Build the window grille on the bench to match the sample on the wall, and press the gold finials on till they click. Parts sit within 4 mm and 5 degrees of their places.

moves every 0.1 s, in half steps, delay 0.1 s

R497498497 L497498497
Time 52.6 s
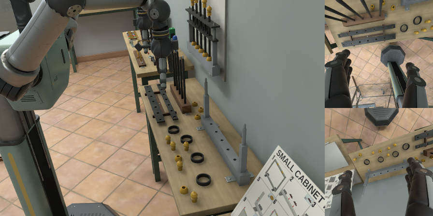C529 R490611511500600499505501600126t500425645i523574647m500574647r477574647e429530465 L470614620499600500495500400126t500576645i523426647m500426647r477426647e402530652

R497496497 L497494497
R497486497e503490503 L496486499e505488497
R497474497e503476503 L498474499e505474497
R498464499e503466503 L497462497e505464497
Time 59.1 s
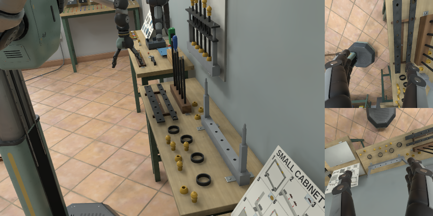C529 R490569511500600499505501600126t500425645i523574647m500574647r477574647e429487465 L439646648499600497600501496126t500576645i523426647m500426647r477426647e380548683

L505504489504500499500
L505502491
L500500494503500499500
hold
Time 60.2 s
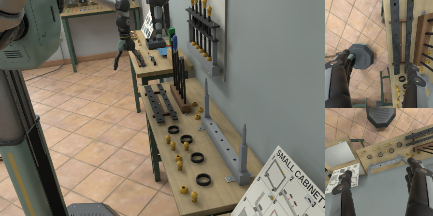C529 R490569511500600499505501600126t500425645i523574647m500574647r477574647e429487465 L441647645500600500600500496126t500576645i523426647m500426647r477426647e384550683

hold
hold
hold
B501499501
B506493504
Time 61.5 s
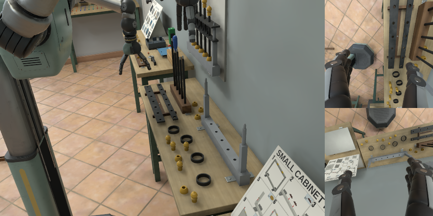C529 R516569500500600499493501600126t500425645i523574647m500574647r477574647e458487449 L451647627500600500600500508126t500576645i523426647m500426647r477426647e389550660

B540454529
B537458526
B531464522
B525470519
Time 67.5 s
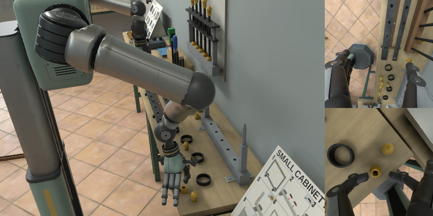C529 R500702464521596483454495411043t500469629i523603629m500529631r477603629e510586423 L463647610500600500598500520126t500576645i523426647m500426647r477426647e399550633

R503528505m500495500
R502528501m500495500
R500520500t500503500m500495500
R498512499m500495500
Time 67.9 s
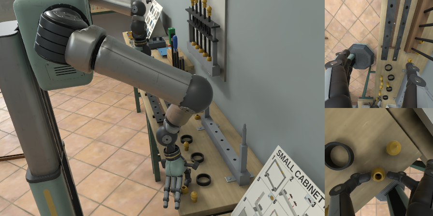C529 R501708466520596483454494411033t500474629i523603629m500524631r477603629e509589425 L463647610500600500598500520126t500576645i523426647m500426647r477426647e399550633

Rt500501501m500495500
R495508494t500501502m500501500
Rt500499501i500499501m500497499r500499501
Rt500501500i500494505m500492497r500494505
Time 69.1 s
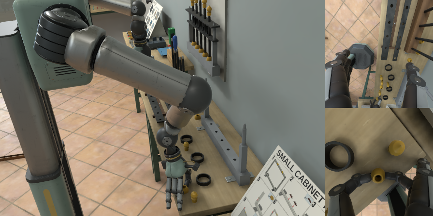C529 R501709466521597484454496411025t500476627i523589640m500519630r477588640e509589425 L463647610500600500598500520126t500576645i523426647m500426647r477426647e399550633

Ri500496502r500493504
Ri500495503
R495504494i500494503r500496502
R495488494
R496470499r500498501
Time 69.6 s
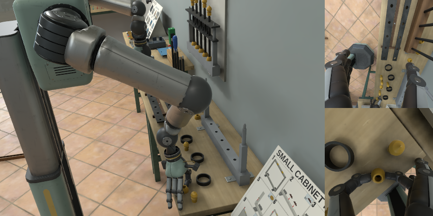C529 R501709466521596484454495411025t500476627i523586641m500519630r477581644e509589425 L463647610500600500598500520126t500576645i523426647m500426647r477426647e399550633

R511452518500504500500t500507498i500496502m500491497r500498501
R524446537500506500500t500505499i500496502m500495499
R547454552500508500500t500506498m500494498
R566468556500510500500m500492497r500499500
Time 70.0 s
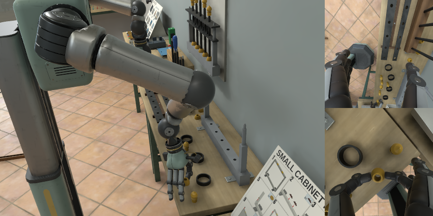C529 R503700470520597484452495412025t500476628i523580644m500519631r477580645e511585427 L463647610500600500598500520126t500576645i523426647m500426647r477426647e399550633

R583480551500508500500t500506497m500490495
R592486541501506498500t500507497i500499500m500489495r500499500
R594488535501504498500r500499500
R594486535500504500500t500508497m500488495
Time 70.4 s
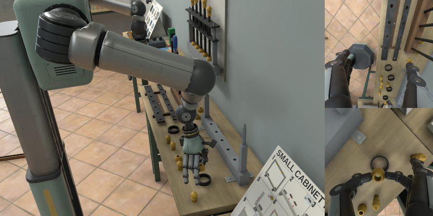C529 R521696482519596482447495416024t500477629i523578645m500519631r477578645e513582436 L463647611500600500598500520126t500576645i523426647m500426647r477426647e399550633

R592486535500504500500
R588486534501504498500
R570488526
R547492517
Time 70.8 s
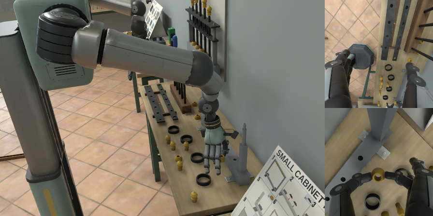C529 R543693491518596481443494418024t500477629i523578645m500519631r477577645e512579449 L463647610500600500598500520126t500576645i523426647m500426647r477426647e399550633

R523496507
hold
hold
hold
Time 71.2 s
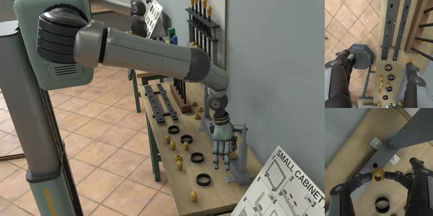C529 R548692493518596481443494418024t500477629i523578645m500519631r477577645e511579451 L463647610500600500598500520126t500576645i523426647m500426647r477426647e399550633

R514502496
R526508491501502498500
R523510493
R513508493
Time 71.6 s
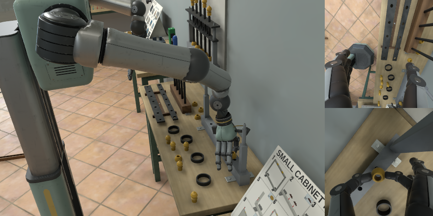C529 R551693492519596481443495418024t500477629i523578645m500519631r477577645e511580452 L463647610500600500598500520126t500576645i523426647m500426647r477426647e399550633

R504506495
R499504497
R496504499
R497502497
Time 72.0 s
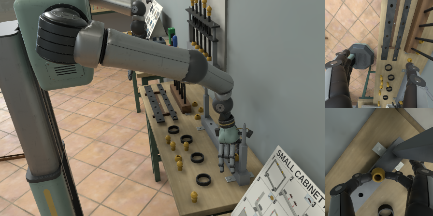C529 R553695492519596481443495418024t500477629i523578645m500519631r477577645e510581454 L463647610500600500598500520126t500576645i523426647m500426647r477426647e399550633

R499500497
R499500497
hold
hold
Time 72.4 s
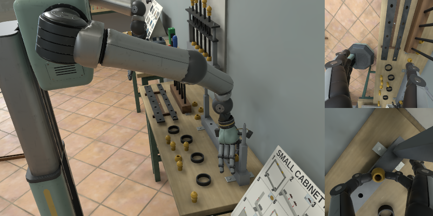C529 R553696492519596481443495418024t500477629i523578645m500519631r477577645e509582454 L463647610500600500598500520126t500576645i523426647m500426647r477426647e399550633

Rt500504498m500494498
Rt500500501m500499500
Rt500499500m500501500
hold
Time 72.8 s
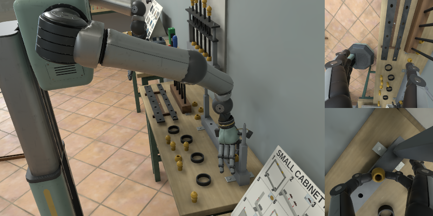C529 R553696492519596481443495418026t500477629i523578645m500520632r477577645e509582454 L463647610500600500598500520126t500576645i523426647m500426647r477426647e399550633

Rt500499500m500500499
Rt500498500m500501499
Rt500494500i500502499m500505499r500502499
Rt500490500i500512494m500510499r500512494
Rt500489501i500514492r500517491
Rt500490501i500514492m500505500r500514492
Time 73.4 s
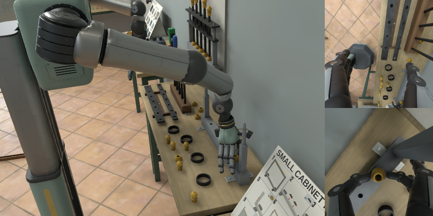C529 R553696492519596481443495418035t500472628i523580644m500525631r477580644e509582454 L463647610500600500598500520126t500576645i523426647m500426647r477426647e399550633

R499498497t500492501i500513491r500513491
Ri500510493r500510492
Ri500509493
Rt500498501
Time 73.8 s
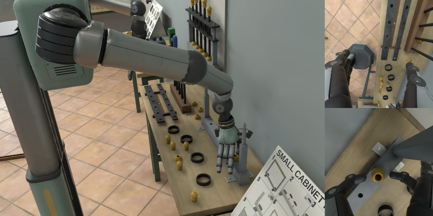C529 R553696492519596481443495418049t500464628i523597634m500530631r477598633e509582454 L463647610500600500598500520126t500576645i523426647m500426647r477426647e399550633

Rt500500501r500502498
hold
Rt500501502
Rt500502501
R497490497499500502500t500503502
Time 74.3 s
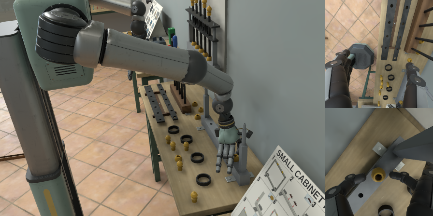C529 R553696492519596481443495418048t500464629i523602630m500530631r477602629e509582454 L463647610500600500598500520126t500576645i523426647m500426647r477426647e399550633

R497472497
R482460503501504503500t500503500
R454462513505508504500t500503499
R427474526508514507500
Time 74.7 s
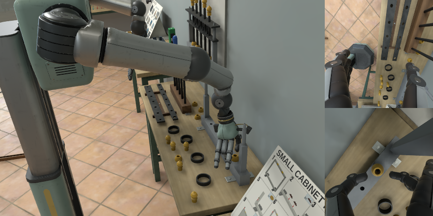C529 R550690493517597481441495419046t500467630i523602629m500530631r477602629e511579452 L463647610500600500598500520126t500576645i523426647m500426647r477426647e399550633

R408494532508518509500
R399510536509520511500
R398518538509520511500
R401524534510520509500
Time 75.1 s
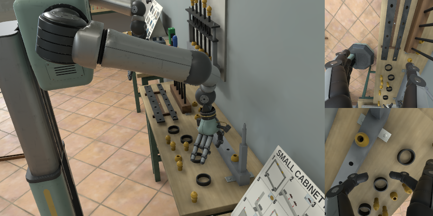C529 R530690500509599486431496428044t500468629i523602629m500530631r477602629e512580448 L463647610500600500598500520126t500576645i523426647m500426647r477426647e399550633

R401530536510520509500e483532507
R406534534510520509500
R406538534510518509500
R415534530510516509500
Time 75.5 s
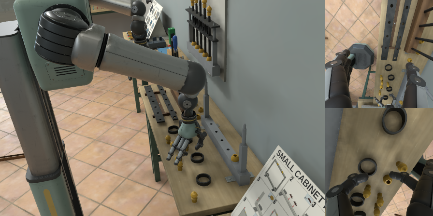C529 R508697508501600493421496439044t500468629i523602629m500530631r477602629e508587449 L463647610500600500598500520126t500576645i523426647m500426647r477426647e399550633

R439524521506512506500
R463514512505508504500
R486506504
hold
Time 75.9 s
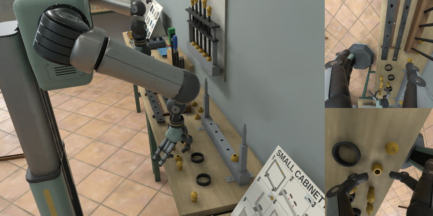C529 R497702513496600497416495445044t500468629i523602629m500530631r477602629e504594450 L463647610500600500598500520126t500576645i523426647m500426647r477426647e399550633

hold
hold
R500510500t500505500m500496500
R500522500t500507500m500495500
R500526500m500495500
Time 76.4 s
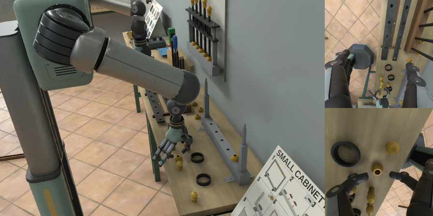C529 R497703513496600497417495445043t500469629i523602629m500529631r477602629e503595450 L463647610500600500598500520126t500576645i523426647m500426647r477426647e399550633

R500526500m500495500
R498520499t500503500m500495500
R499512497m500495500
Rt500497500m500498500
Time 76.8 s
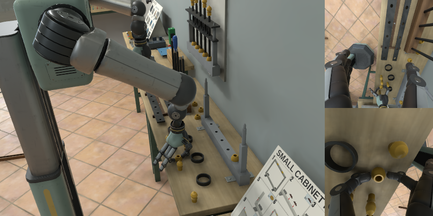C529 R497709513496600497416495445031t500475629i523602629m500523631r477602629e501597452 L463647610500600500598500520126t500576645i523426647m500426647r477426647e399550633

Rt500499499m500496498r500499501
Rt500502499i500497503m500492496r500495504
Rt500505499i500494505m500489495r500494505
Rt500505499i500494505m500491496r500494505
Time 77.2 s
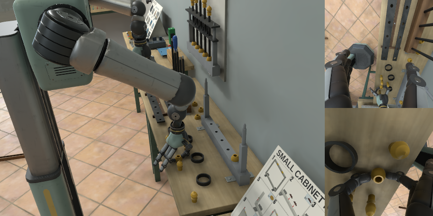C529 R497709513496600498417495445029t500475627i523602630m500521630r477601630e501598452 L463647610500600500598500520126t500576645i523426647m500426647r477426647e399550633

Rt500507499i500494505m500490496r500494505
Ri500494505m500490496r500493505
Ri500494505r500493505
Ri500494504m500489496r500493504
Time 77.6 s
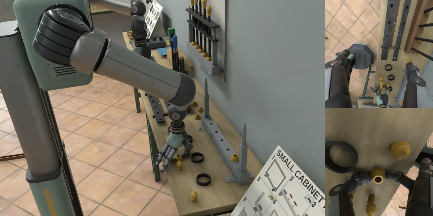C529 R497709514496600498417496445027t500476628i523595636m500520630r477594636e501598452 L463647610500600500598500520126t500576645i523426647m500426647r477426647e399550633

Rr500493504
Rr500493504
Rr500493504
Ri500501499r500493504
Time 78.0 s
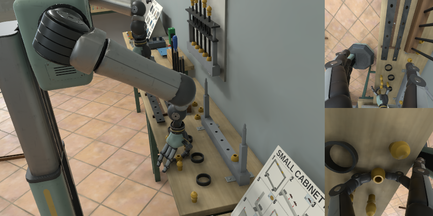C529 R497709514496600498417496445027t500476628i523588641m500520630r477586641e501598452 L463647610500600500598500520126t500576645i523426647m500426647r477426647e399550633

hold
R497500497
R497486497
R501470496
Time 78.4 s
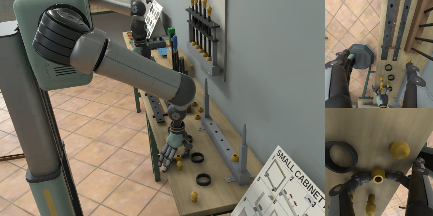C529 R497709513496600497416495445026t500476628i523587641m500520630r477579645e501598452 L463647610500600500598500520126t500576645i523426647m500426647r477426647e399550633

R514450496
R529440494499500502500
R552442493
R571450493
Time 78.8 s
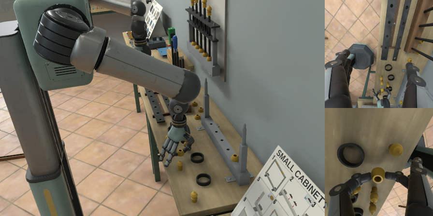C529 R502698513495600497417495445026t500476629i523584643m500519630r477579645e506591449 L463647610500600500598500520126t500576645i523426647m500426647r477426647e399550633

R584462492
R589472496
R590482499
R592490499501500498500
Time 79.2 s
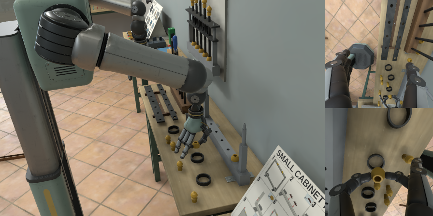C529 R518691512495600497417494445026t500476629i523584643m500519630r477579645e509585450 L463647610500600500598500520126t500576645i523426647m500426647r477426647e399550633

R592496501
R590498501t500509497m500489496
R569496500
R549494498
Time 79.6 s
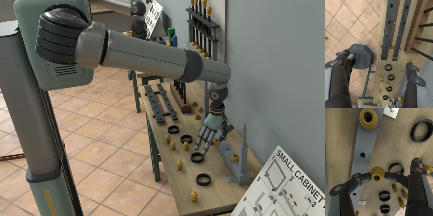C529 R538691513495600497417494445025t500476629i523584643m500519630r477579645e506582462 L463647610500600500598500520126t500576645i523426647m500426647r477426647e399550633

R524496497
hold
R497496495501498498500
hold
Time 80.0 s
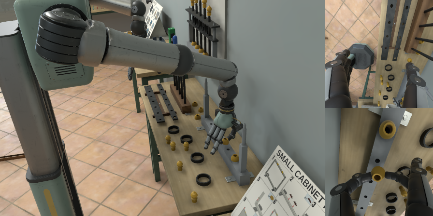C529 R545690514495600497416494445025t500477629i523584643m500519631r477579645e501582472 L463647611500600500598500520126t500576645i523426647m500426647r477426647e399550633

R497496497501500498500
hold
hold
hold
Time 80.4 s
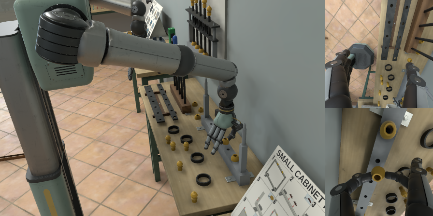C529 R546690514496600497417495445025t500477629i523584643m500519631r477579645e502582471 L463647610500600500598500520126t500576645i523426647m500426647r477426647e399550633

hold
R494496494
R492496491
hold
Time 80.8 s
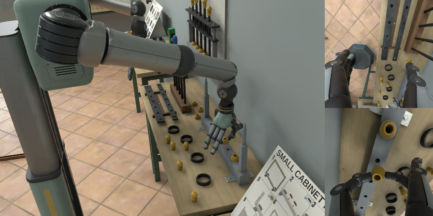C529 R545690514496600497417495445025t500477629i523584643m500519631r477579645e503582470 L463647610500600500598500520126t500576645i523426647m500426647r477426647e399550633

hold
hold
R504504487
R514512475
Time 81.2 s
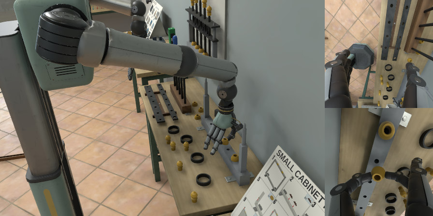C529 R545690513496600497417495445025t500477629i523584643m500519631r477579645e503582468 L463647610500600500598500520126t500576645i523426647m500426647r477426647e399550633

R512516476e473516540
R504512487e469516541
R500506494e477510526
R497504495e490506512
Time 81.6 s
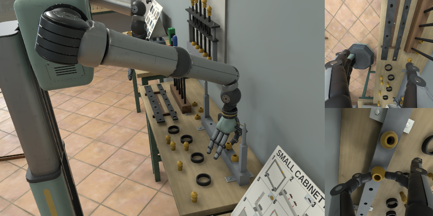C529 R548694510495600497417495445025t500477629i523584643m500519631r477579645e499585474 L463647610500600500598500520126t500576645i523426647m500426647r477426647e399550633

R495504494e497504503
R494504494e500504500
R494500494e501502498
R494500494
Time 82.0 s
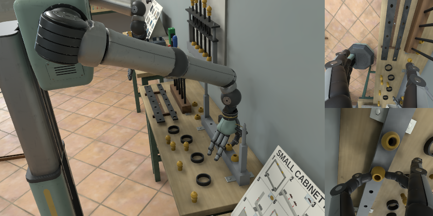C529 R548696510496600497417495445025t500477629i523584643m500519631r477579645e497586475 L463647610500600500598500520126t500576645i523426647m500426647r477426647e399550633

hold
hold
hold
Li500495498r500495498
Li500487494r500487494
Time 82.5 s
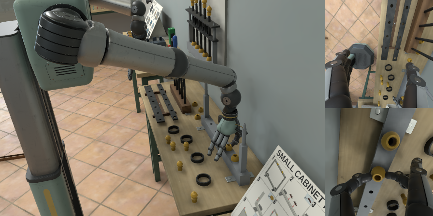C529 R548696510496600497417495445025t500477629i523584643m500519631r477579645e497586475 L463647610500600500598500520126t500576645i523426647m500426647r477426647e399550633

Li500477487r500477487
hold
Li500484489r500484489
Li500491492r500491492
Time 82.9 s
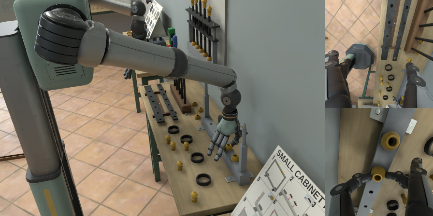C529 R548696510496600497417495445025t500477629i523584643m500520631r477579645e497586475 L463647610500600500598500520126t500576645i523405635m500426647r477405635e399550633

hold
hold
R495496496
Li500499500r500499500
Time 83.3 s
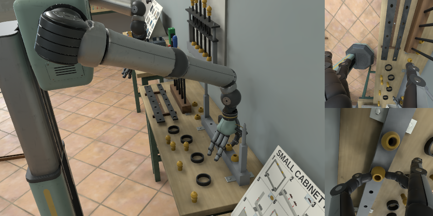C529 R548696510496600497417495445025t500477629i523584643m500519631r477579645e497586475 L463647610500600500598500520126t500576645i523398629m500426647r477398629e399550633

hold
hold
R495496496
hold
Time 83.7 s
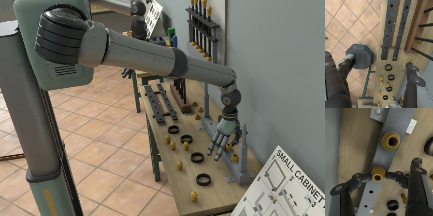C529 R548696510496600497417495445025t500477629i523584643m500519631r477579645e497586475 L463647610500600500598500520126t500576645i523397629m500426647r477397629e399550633

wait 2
Rt500507496 L499500496
R494498494t500503498i500502499m500494497 L508510494500496500500t500496500m500504500
Rt500499500i500501500m500499500 L519520491500492500500t500493500m500507500
Rm500501500 L524526489500490500500t500490500m500510500
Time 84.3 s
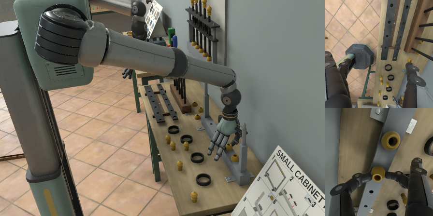C529 R548696510496600497417495445025t500477629i523584643m500519631r477579645e497586475 L464648610500600500598500521126t500575645i523398629m500427647r477398629e400550633

R495498494t500499500 L527528487499490502500t500489500m500510500
Rt500499500i500499500m500501500 L531532487500490500500t500491500m500511500
R494494494t500498500i500502499m500502499r500503499e508496494 L536536484500488500500t500492500m500511500
R494480494t500494501i500505497m500506500r500507496e531480474 L534538483500486500500t500494500m500511500
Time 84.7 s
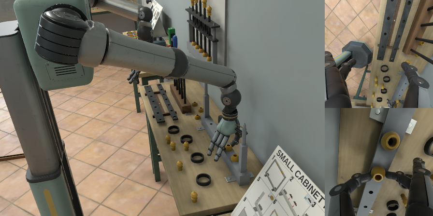C529 R548696509496600497417495445028t500476629i523584643m500521631r477579645e497586475 L471655608499600499596501528106t500563646i523398629m500439647r477398629e409554634

R492466491499500502500t500491500i500512492m500509499r500513492e544466451 L536538484500486500500t500494500m500511500
R483458480t500494500i500512491m500507500r500513492e554464427 L532532485500488500500t500494499m500511498
R473458473500500500500i500508494r500513491 L527526487500490500500t500493499m500511493
R466458467i500504497r500512491 L525526487500490500500t500492499m500511489
